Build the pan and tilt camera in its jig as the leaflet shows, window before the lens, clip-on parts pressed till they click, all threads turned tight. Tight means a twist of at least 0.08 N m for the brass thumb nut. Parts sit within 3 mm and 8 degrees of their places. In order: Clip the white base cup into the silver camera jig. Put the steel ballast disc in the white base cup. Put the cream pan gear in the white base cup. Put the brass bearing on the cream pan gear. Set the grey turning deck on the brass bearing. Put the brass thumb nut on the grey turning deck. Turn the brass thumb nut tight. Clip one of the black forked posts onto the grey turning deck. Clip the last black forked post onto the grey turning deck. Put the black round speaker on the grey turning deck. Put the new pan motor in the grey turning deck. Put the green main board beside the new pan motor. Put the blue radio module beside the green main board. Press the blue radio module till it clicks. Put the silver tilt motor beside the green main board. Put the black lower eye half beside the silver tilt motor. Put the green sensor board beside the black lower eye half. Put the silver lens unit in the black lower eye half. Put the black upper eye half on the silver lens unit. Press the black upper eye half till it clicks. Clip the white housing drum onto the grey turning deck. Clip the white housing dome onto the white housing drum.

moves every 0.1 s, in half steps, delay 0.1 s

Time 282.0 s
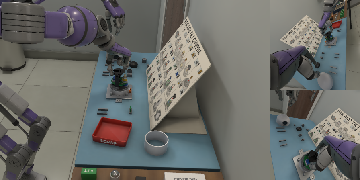C533 R490634485499600499583501556022t515521624i515571625m506545563r490544555e437561408 L481620551500600501429500570014t515474624i516432626m506457574r490460566e409573618

R502506500
R500508500
hold
hold
hold
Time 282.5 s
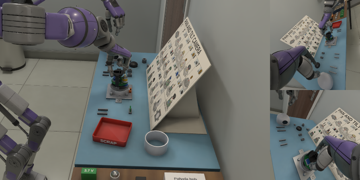C533 R490635485499600499583501556022t514521624i515571625m506545563r490544555e437561408 L481620551500600501429500570014t515474624i516432626m506457574r490460566e409573618

Rt500507499i501493499
Rt501500500i500499500
Rt500499500i500501500
Rt500499500i500502500
Rt500498500i500502500
Rt500497500i500502500
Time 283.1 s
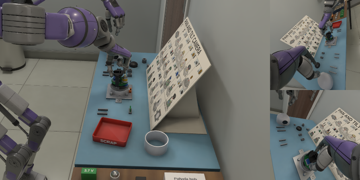C533 R490635485499600499583501556026t515519625i515574626m506545563r490544555e438561408 L481620551500600501429500570014t515474624i516432626m506457574r490460566e409573618

Rt500496500i500505500m500499504r500498504
Rt500498500i500504500m500498507r500499505
Rm500498507r500499505
Rm500500506r500499505
Rm500501504r500499505
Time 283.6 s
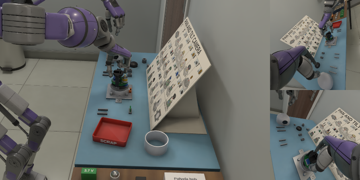C533 R490635485499600499583501556030t514515625i515578626m506543571r490542562e437561408 L481620551500600501429500570014t515474624i516432626m506457574r490460566e409573618

Rm500501503r500499504
R500498500
R500494500r500499501
R500486500
R500476500
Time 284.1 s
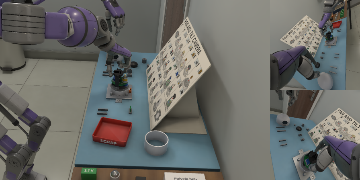C533 R490633485499600499583501556031t514515625i515578626m506544574r490540566e437561408 L481620551500600501429500570014t515474624i516432626m506457574r490460566e409573618

R500472500
R500474500
R500484500
R500492500
hold
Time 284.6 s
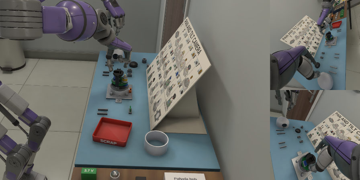C533 R490628485499600499583501556031t514515625i515578626m506544574r490540566e436558407 L481620551500600501429500570014t515474624i516432626m506457574r490460566e409573618

hold
R502494494500502500500t500506500i500494500
R506488486500506500500t500512500i500488500
R512490470500516500500t500512500i500487500e490488490
R518496456500524500500t500510500i500493500
R524500444502530500500t500504500i500495500
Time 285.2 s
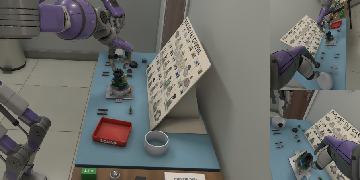C533 R492627480499600499587501550013t515527625i515566626m506544574r490540566e435557406 L481620551500600501429500570014t515474624i516432626m506457574r490460566e409573618

R528502436502534500500t501501499i501496499
R528512430500536500500t501505498i501492498m500500499r500500499
R528522432500536500500t500501500i500500499m500500501r500500501e492510486
R526546434500534500500i500502501m500500501r500500501e496522488
R524566440500532498500e502534492
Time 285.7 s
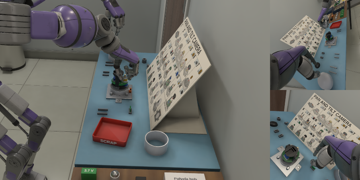C533 R499630464499600500598501521006t515531624i516561624m507544574r490540566e432559401 L481620551500600500429500570014t515474624i516432626m506457574r490460566e409573618

R520566450500526498500
R516554462500520498500
R510542476500514500500
R506532486
R502520494
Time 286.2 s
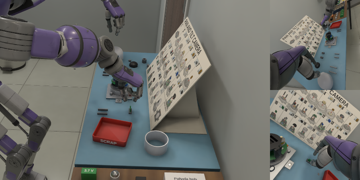C533 R503645453499600501600501502008t515530624i516563626m507544575r490540567e432568399 L481620551500600501429500570014t515474624i516432626m506457574r490460566e409573618

R500514498
R500508500
hold
R500500500500502500500
hold
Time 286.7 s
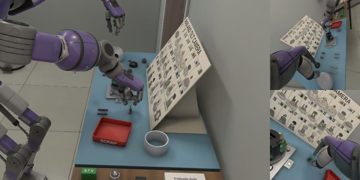C533 R503647453500600500600500502008t515530624i516563626m507544575r490540567e433569399 L481620551500600501429500570014t515474624i516432626m506457574r490460566e409573618

hold
R500512500
R502522500500502500500
R502524500
R502520500498502498500
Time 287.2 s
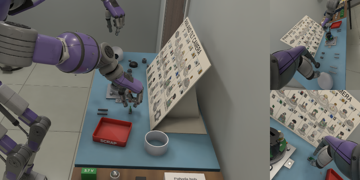C533 R504649453499600501600501501008t515530624i516563626m507544575r490540567e433571400 L481620551500600501429500570014t515474624i516432626m506457574r490460566e409573618

R500514500498502498500
R500510500
R500506500
Re500494500
hold
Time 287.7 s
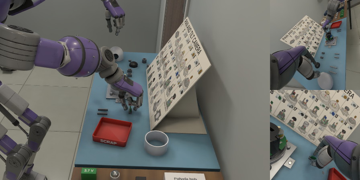C533 R504653453500600500600500500008t515530624i516563626m507544575r490540567e434573401 L481620551500600501429499570014t515474624i516432626m506457574r490460566e409573618

hold
Rt500503500i500496500
Rt500505500i500494500
Rt500505500i500493500
Rt500505500i501493500
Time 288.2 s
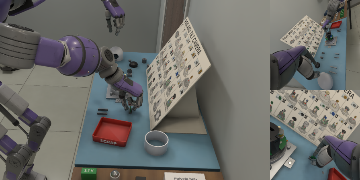C533 R504652453500600500600500500002t515534624i516559626m507544575r490540567e434572401 L481620551500600501429500570014t515474624i516432626m506457574r490460566e409574618

Rt500504500i501493499
Rt500505500
Rt500501499
Rt500505498i501494498m500500498r500500498
Rt501507497i502491497m500500497r500500497
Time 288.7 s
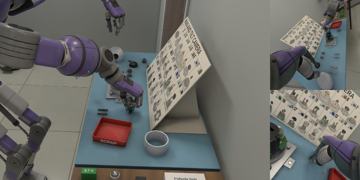C533 R504652453500600500600500500000t515537624i516553626m507544574r490540566e434572401 L481620551500600501429500570014t515474624i516432626m506457574r490460566e409574618

Rm500500497r500500497
Rm500500497r500500497
R500498500m500500497r500500497
R500492500m500500497r500500497
R500482502
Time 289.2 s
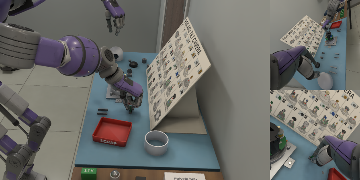C533 R504652453500600500600500500000t515538624i517553626m507544569r490540561e434572401 L481620551500600501429500570014t515474624i516432626m506457574r490460566e409574618

R498464504m500500497r500501497
R496448510
R490432528500502500500e500458506
R482424548500504500500m500501498r500501499e508452516
R480420560500506502500e510448526
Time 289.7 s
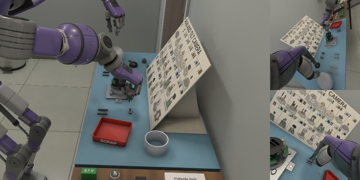C533 R502638458501600500600499498000t515538624i517552626m507544566r490541558e434564401 L481620551500600501429500570014t515474624i516432626m506457574r490460566e409573618

R478426564500506502500
R474442572
R470462580500504500500
R474482576500506500500e526482554
R478496568500506502500
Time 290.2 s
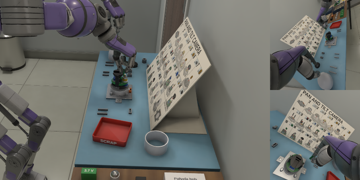C533 R496625475500600500600500494000t515538624i517552626m507545565r490542558e437557409 L481620551500600501429499570014t515474624i516432626m506457574r490460566e409573618

R484506548500504502500
R490510530
R496512512
R498512504
hold
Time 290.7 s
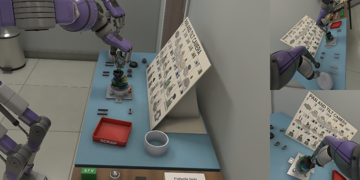C533 R493627484500600500600500492000t515538624i517552626m507545565r490542558e441556418 L481620551500600501429500570014t515474624i516432626m506457574r490460566e409573618

hold
hold
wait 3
Rt502507498i500493498
hold
hold
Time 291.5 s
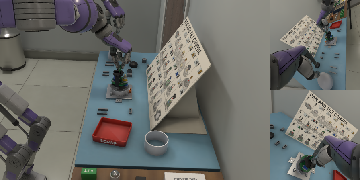C533 R492627484500600500600500492000t515538624i516552626m507545565r490542558e442557418 L481620551500600501429500570014t515474624i516432626m506457574r490460566e409573618

hold
R500502500500502500500
R500502500500504498500
R500502500500508494500
R500502500498510494500
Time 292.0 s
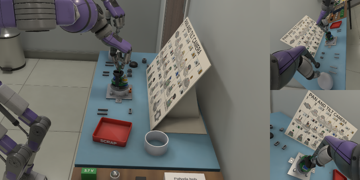C533 R493627484501600500599499489000t516538624i516552626m507545565r490542558e442557418 L481620551500600501429500570014t515474624i516432626m506457574r490460566e409573618

R500502500498510494500
R500502500498510494500
R500502500498510494500
R500504500498510496500
R500504502498508496500
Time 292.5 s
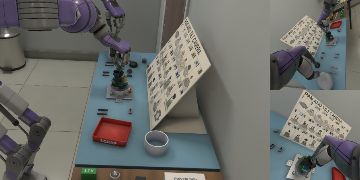C533 R493628484506600498598494480000t516538624i516552626m507545565r490542558e443558421 L481620551500600501429500570014t515474624i516432626m506457574r490460566e409573618

R500506500
R500508500500502498500
R500508500
R500508500
R500512500e502500506
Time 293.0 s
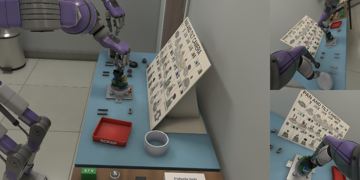C533 R493629484508600498597492478000t516538624i516552626m507545565r490542558e443559422 L481620551500600501429500570014t515474624i516432626m506457574r490460566e409573618

R500500500
hold
hold
hold
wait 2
R500498500t500506498e500506496
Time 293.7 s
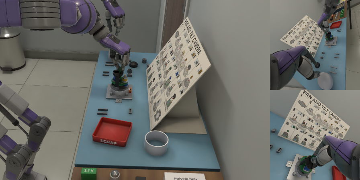C533 R493630484508600498597492478000t516538624i516552626m507545565r490542558e443558422 L481620551500600501429500570014t515474624i516432626m506457574r490460566e409573618

R500494500
R500492500
R500490500
R500492500
R500494498
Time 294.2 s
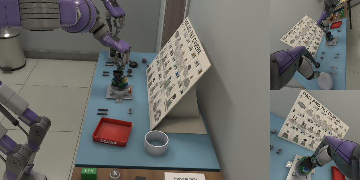C533 R493628484508600498597492478000t516538624i516552626m507545565r490542558e443558422 L481620551500600501429500570014t515474624i516432626m506457574r490460566e409573618

hold
R500498500
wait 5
R498502500502498500500
R498502498504494498500
R498502498504492496500
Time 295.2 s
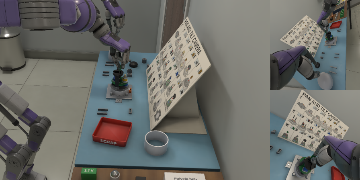C533 R493627484508600498597492478000t516538624i516552626m507545565r490542558e443558421 L481620551500600501429500570014t515474624i516432626m506457574r490460566e409573618

R498504498504492496500
R498504498506492496500
R500504498506492496500
R500506500504492496500
R500508500502496498500
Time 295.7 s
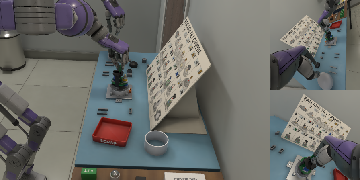C533 R493628484511599503598489485000t516538624i516552626m507545565r490542558e442559417 L481620551500600501429500570014t515474624i516432626m506457574r490460566e409573618

R500510500t499506498i501492497
R500510500
R500510500
R500510500
R500510500
